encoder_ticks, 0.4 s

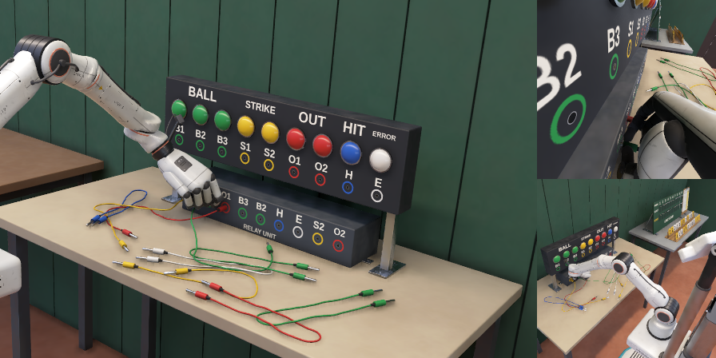R joints -8 51 76 -70 57 131, 841 -32 45, 47 4 -88, -4 -100 -7, 1, tips 20 50 154, 26 81 157, 9 64 88, -14 61 79, -31 59 72. Torso joints 523. Base. Camera -638 -1308 755, 77 56 -30, 60 -80 7
1956,2625,2910,1254,2694,3543,1,20,50,154,26,81,157,9,64,88,-14,61,79,-31,59,72,523,0,0,2048

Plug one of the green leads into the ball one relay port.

1955,2602,2964,1239,2675,3582,10,24,43,154,25,88,157,9,62,99,-14,58,85,-30,57,78,523,0,0,2048
